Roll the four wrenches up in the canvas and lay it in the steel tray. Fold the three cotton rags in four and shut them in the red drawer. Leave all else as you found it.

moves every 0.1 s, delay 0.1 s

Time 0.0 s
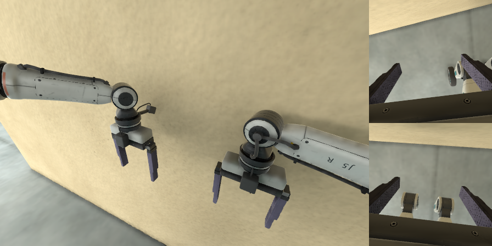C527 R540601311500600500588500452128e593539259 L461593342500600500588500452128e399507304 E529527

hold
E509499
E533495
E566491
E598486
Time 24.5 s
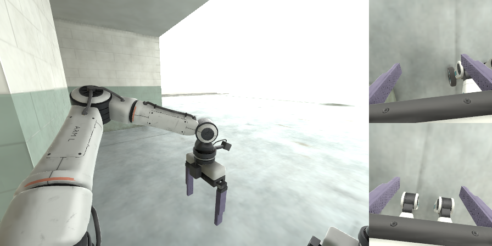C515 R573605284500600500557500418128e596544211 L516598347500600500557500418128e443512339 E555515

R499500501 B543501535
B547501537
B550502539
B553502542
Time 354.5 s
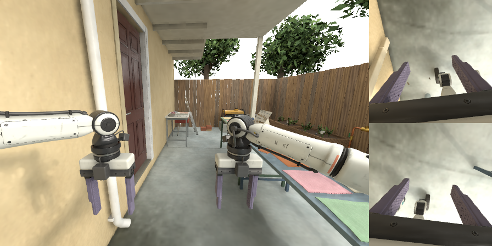C512 R541590349500600500600500499090e589537294 L448585339500600500600500500090e402515283 E500512

B522499490
B517500493
L500499500 B511500495
B506500497
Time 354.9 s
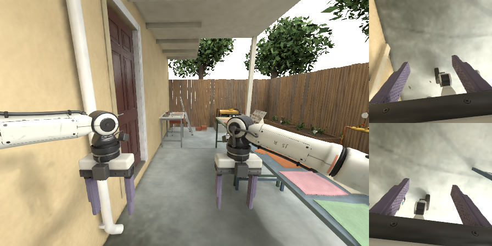C512 R541590349500600500600500499090e588537293 L448585339500600500600500500090e401515281 E500512

hold
hold
hold
hold
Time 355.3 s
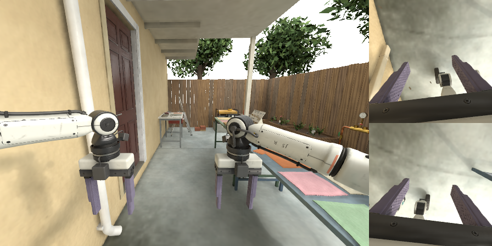C511 R541590349500600500600500499090e588537293 L448585340500600500600500500090e401515281 E500512

hold
E500502
E500515
E500539
E500559
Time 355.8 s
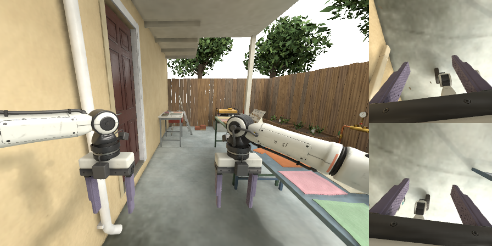C512 R541590349500600500600500499090e588536293 L448585340500600500600500500090e401515281 E500513

E500562
E500544
hold
hold
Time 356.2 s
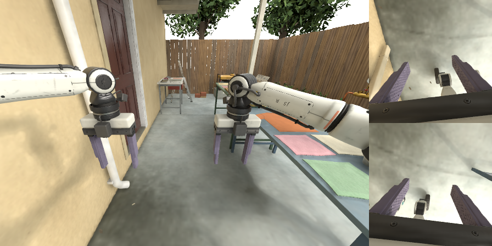C527 R541584350500600500600500499090e588531294 L449579340500600500600500500090e401509282 E500527

hold
hold
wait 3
B502500500
B505500500
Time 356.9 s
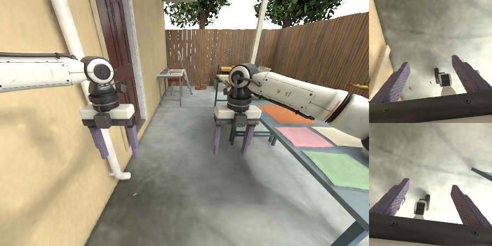C528 R541584350500600500600500499090e588530294 L449578340500600500600500500090e401509282 E500528

B509500500
B513500499
B517500499
B521500499
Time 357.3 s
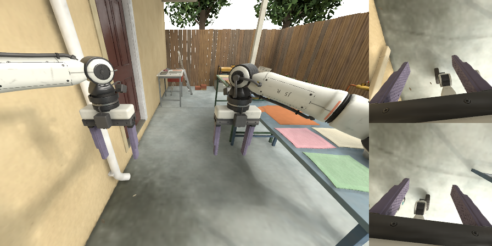C528 R541583350500600500600500499090e588530295 L449578340500600500600500500090e401509283 E500528

B525500499
B528500499
B532500499
B535500499
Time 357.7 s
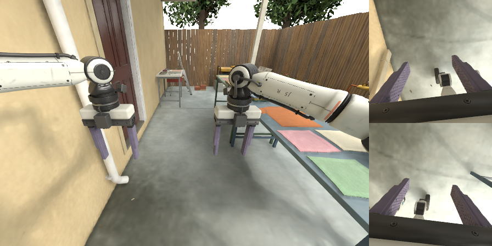C528 R541584350500600500600500499090e588530296 L449578340500600500600500500090e401509284 E500528

B539500498
B542500498
B545500498
B548500498
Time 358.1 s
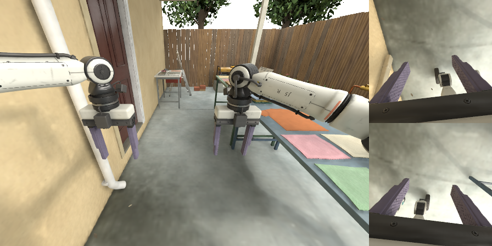C528 R541584350500600500600500499090e588530296 L449578340500600500600500500090e401509284 E500528

B551500498
B553500498
B556500498
B559500498
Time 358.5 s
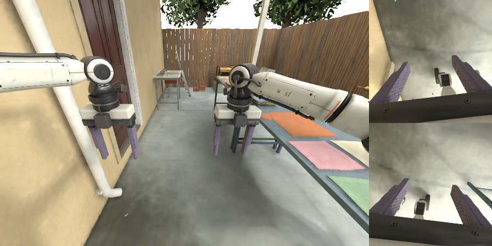C528 R541584350500600500600500499090e588530297 L449578340500600500600500500090e401509285 E500528

B561500498
B563500498
B565499497
B568499497
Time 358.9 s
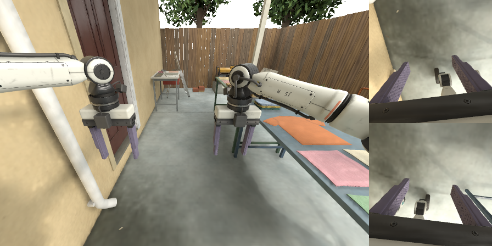C528 R541583350500600500600500499090e589530297 L449578340500600500600500500090e402509286 E500528

B569500497
B570500497
B572500497
B573500497
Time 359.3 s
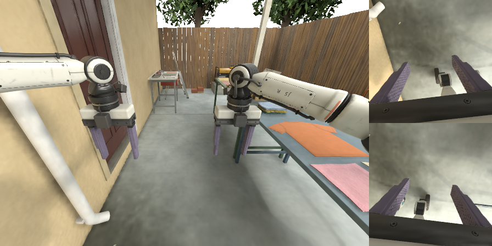C528 R541583350500600500600500499090e589530298 L449578340500600500600500500090e402509286 E500528

B574500497
B574500497
B575500497
B575500497
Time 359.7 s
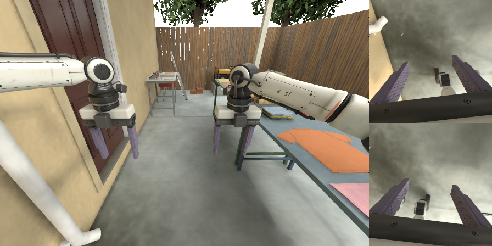C528 R541584350500600500600500499090e588530298 L449578340500600500600500500090e401509286 E500528

B575500497
B575500497
B575499498
B575499498
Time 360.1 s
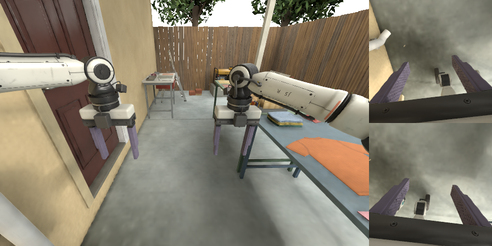C528 R541583350500600500600500499090e589530298 L449578340500600500600500500090e401509286 E500528

B574500497
B573500497
B572500497
B571500497
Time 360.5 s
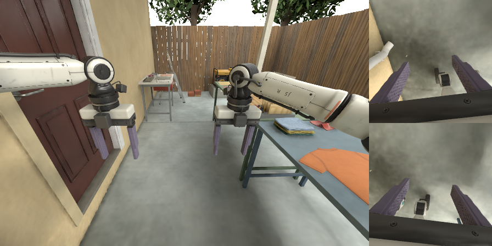C528 R541584350500600500600500499090e589530297 L449579340500600500600500500090e402509286 E500528

B569500497
B568500497
B566500497
B564500498
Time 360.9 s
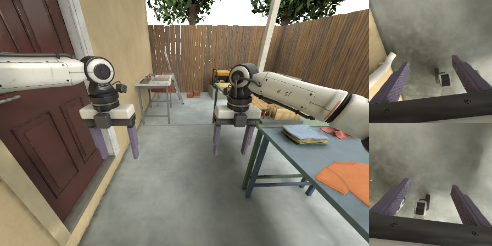C528 R541584350500600500600500499090e588530297 L449578340500600500600500500090e401509285 E500528

B561500498
B559500498
B557499498
B555499498
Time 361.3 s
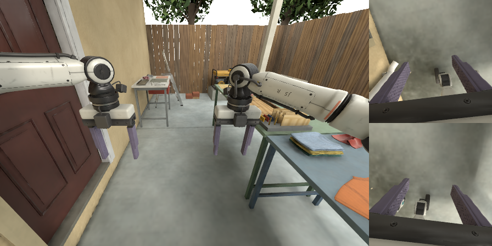C528 R541584350500600500600500499090e588530297 L449578340500600500600500500090e402509285 E500528

B552500498
B549500498
B545500498
B542500498
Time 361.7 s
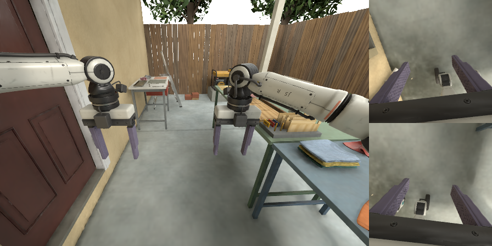C528 R541584350500600500600500499090e589530296 L449579340500600500600500500090e402509284 E500528

B539500498
B536500498
B533500499
B529500499
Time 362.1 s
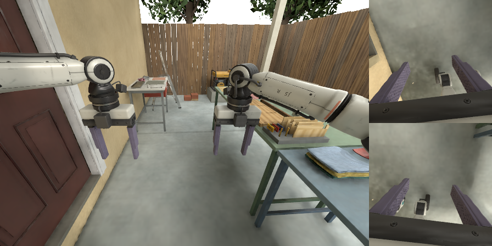C528 R541584350500600500600500499090e588530295 L449579340500600500600500500090e401509283 E500528

B526500499
B522500499
B518500499
B514500500
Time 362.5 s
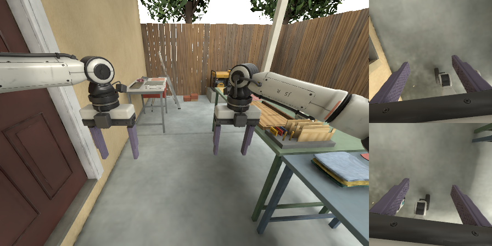C528 R541584350500600500600500499090e588530294 L449579340500600500600500500090e401509282 E500528

B510500500
B506500500
B503500500
B502500500
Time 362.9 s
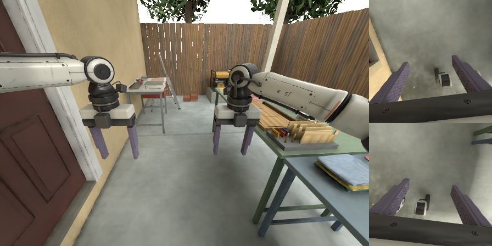C528 R541584350500600500600500499090e588530293 L449579340500600500600500500090e401509282 E500528

B505500500
B510500500
B514500500
B518500500
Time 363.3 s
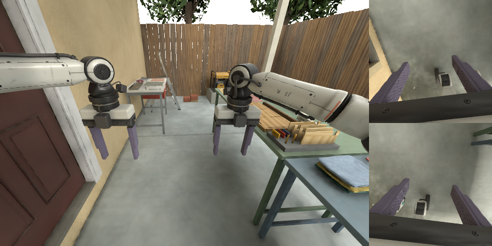C528 R541583350500600500600500499090e588530295 L449578340500600500600500500090e401509283 E500528

B522500501
B526500501
B530500501
B534500501
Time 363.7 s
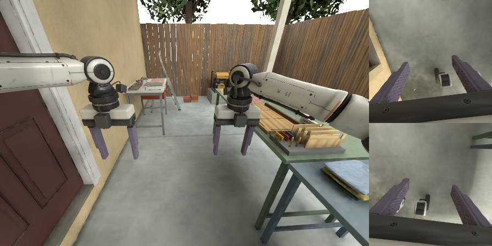C528 R541583350500600500600500499090e588530296 L449578340500600500600500500090e401509284 E500528

B537500501
B540500501
B544500501
B547500501
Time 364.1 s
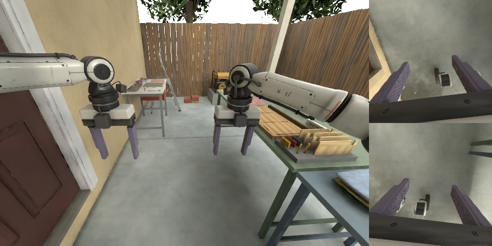C528 R541583350500600500600500499090e588530296 L449578340500600500600500500090e401509284 E500528

B551500501
B554500501
B556500502
B558500502
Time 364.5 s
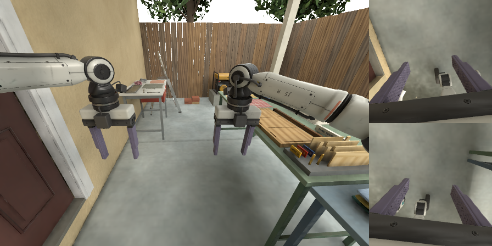C528 R541584350500600500600500499090e588530297 L449578340500600500600500500090e401509285 E500528

B561500502
B564500501
B566500501
B568500502
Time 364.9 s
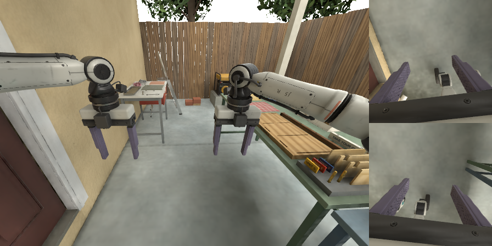C528 R541583350500600500600500499090e588530294 L449578340500600500600500500090e401509282 E500528

B569501502
B571501502
B572500502
B573500502
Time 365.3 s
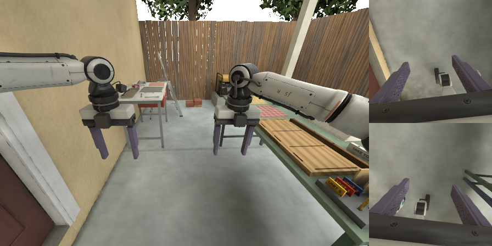C528 R541583350500600500600500499090e588530298 L449578340500600500600500500090e401509286 E500528

B574500502
B575500502
B575500502
B575500502
